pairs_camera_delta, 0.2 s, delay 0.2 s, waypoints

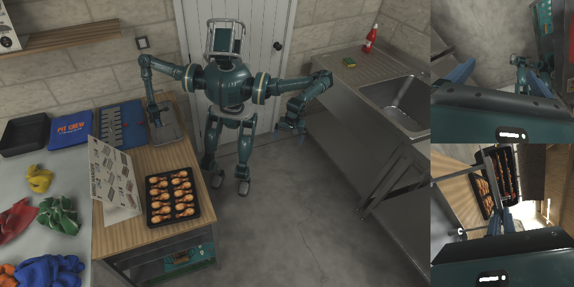R -343 -102 1534, 37 64 -68, -7 -71 -70, 7. L 354 -20 1216, 6 68 73, -94 -20 26, 110. Base. Camera 1998, -6 -68 -73

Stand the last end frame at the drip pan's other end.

R: position x=-1 y=+0 z=+5 rotation rx=-1.3 ry=+0.4 rz=-0.2 grip=+23 | L: position x=+0 y=+0 z=+0 | base forward=+0 left=+0 turn_left=+0.0
